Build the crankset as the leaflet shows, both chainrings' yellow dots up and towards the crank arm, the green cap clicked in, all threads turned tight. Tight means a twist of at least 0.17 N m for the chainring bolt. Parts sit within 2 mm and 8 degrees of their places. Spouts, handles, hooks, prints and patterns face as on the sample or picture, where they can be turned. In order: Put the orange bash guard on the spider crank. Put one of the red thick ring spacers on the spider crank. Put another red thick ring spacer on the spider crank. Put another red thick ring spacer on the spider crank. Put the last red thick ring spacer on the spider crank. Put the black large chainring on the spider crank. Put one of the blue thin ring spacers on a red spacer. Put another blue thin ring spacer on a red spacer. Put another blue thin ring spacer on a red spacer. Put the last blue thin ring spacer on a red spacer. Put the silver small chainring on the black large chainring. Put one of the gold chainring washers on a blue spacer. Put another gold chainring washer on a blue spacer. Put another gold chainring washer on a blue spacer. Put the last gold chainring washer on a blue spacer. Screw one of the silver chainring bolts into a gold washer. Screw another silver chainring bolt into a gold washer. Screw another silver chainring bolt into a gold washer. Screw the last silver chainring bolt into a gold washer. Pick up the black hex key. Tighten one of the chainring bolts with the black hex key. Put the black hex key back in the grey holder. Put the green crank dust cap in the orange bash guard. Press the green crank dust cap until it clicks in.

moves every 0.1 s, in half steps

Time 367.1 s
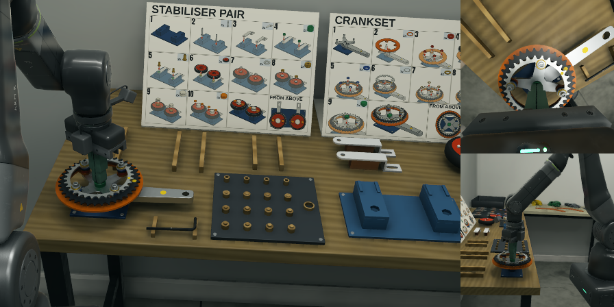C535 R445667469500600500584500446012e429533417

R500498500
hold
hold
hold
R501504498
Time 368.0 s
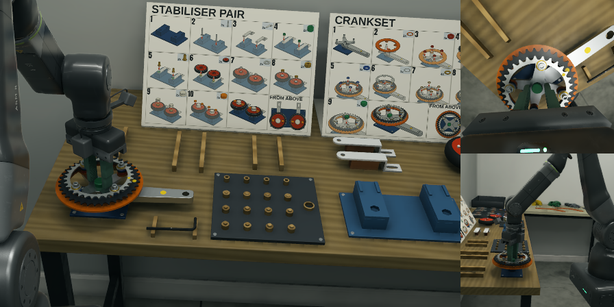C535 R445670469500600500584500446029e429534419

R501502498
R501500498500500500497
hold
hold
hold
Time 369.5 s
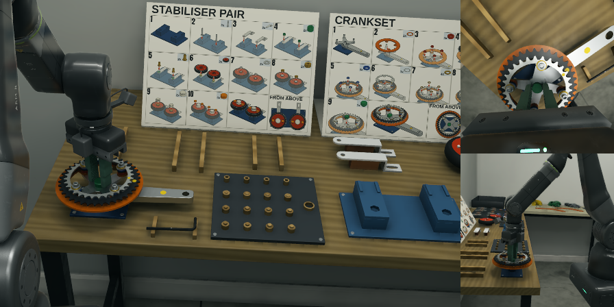C535 R445669469500600500584500446022e429534419

hold
R501496498500500500510
hold
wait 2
R499496497500500500518
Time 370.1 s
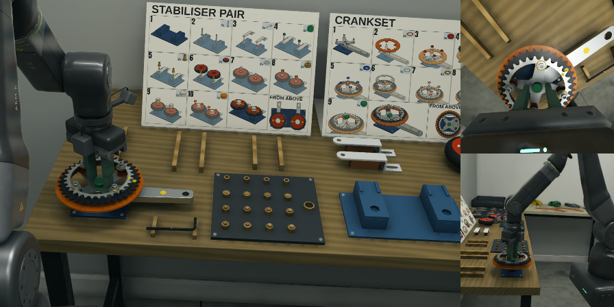C535 R445668469500600500584500446032e429534419

R499488497
R499476497
R500454500
R501434498
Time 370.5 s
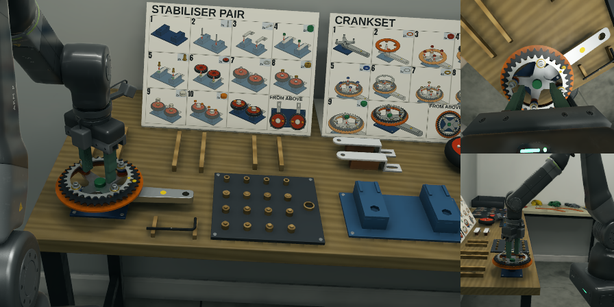C535 R445665469500600499584500446050e429531414

R499416497
R499408497
R501414498
R501426498
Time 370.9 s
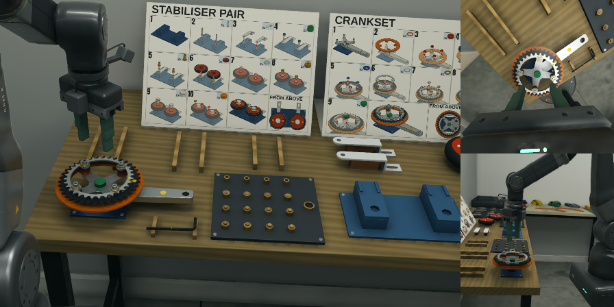C535 R445646469500600500584500446050e429526399

R498448499
R498468499
R500486500
hold
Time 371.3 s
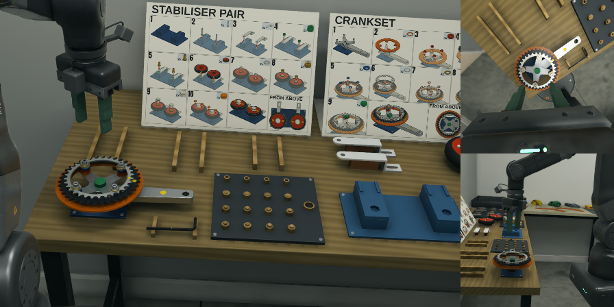C535 R445636469500600500584500446050e429525394

hold
hold
hold
hold
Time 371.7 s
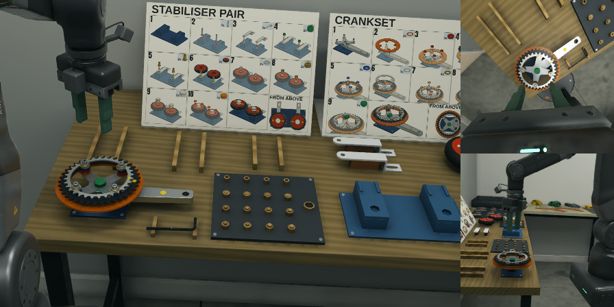C535 R445636469500600500584500446050e429525394

hold
hold
hold
hold
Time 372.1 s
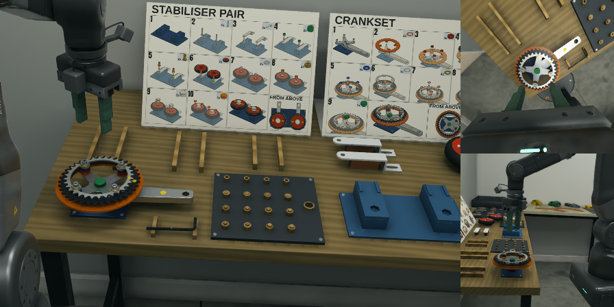C535 R445636469500600500584500446050e429525394

done
